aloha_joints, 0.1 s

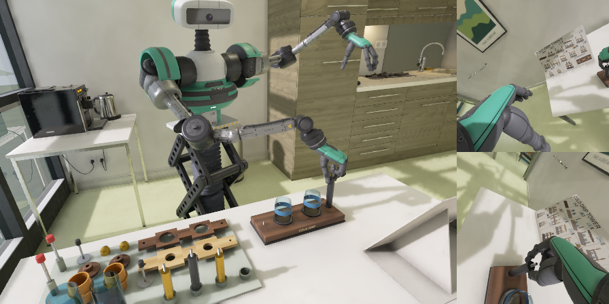R joints 55 0 -58 67 33 -62 13, 559 122 885, 1 -1 -100, 77 64 0, 2, tips 7 35 125, 27 58 126, 6 45 69, -10 42 62, -22 40 56. L joints 88 98 -56 103 93 -81 6, 410 489 1205, 0 0 -100, -100 1 0, 96, tips 15 12 123, 21 -106 124, 4 -106 125, -13 -107 122, -28 -104 102. Torso joints 307. Base. Camera 952 -597 1309, -74 55 -38, 62 79 -5
[1.536, 1.703, -0.978, 1.798, 1.631, -1.412, 0.111, 1.00, 0.015, 0.012, 0.123, 0.021, -0.106, 0.124, 0.004, -0.106, 0.125, -0.013, -0.107, 0.122, -0.028, -0.104, 0.102, 0.958, 0.006, -1.004, 1.167, 0.579, -1.076, 0.219, 0.02, 0.007, 0.035, 0.125, 0.027, 0.058, 0.126, 0.006, 0.045, 0.069, -0.010, 0.042, 0.062, -0.022, 0.040, 0.056, 0.307, 0.000, 0.000, 0.000]

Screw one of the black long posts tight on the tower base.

[1.537, 1.704, -0.978, 1.798, 1.632, -1.412, 0.110, 1.00, 0.015, 0.012, 0.123, 0.021, -0.106, 0.124, 0.004, -0.106, 0.125, -0.013, -0.107, 0.122, -0.028, -0.104, 0.102, 0.957, 0.006, -1.005, 1.168, 0.578, -1.077, 0.220, 0.00, 0.021, 0.049, 0.120, 0.021, 0.044, 0.120, 0.006, 0.045, 0.068, -0.010, 0.042, 0.062, -0.021, 0.040, 0.056, 0.307, 0.000, 0.000, 0.000]
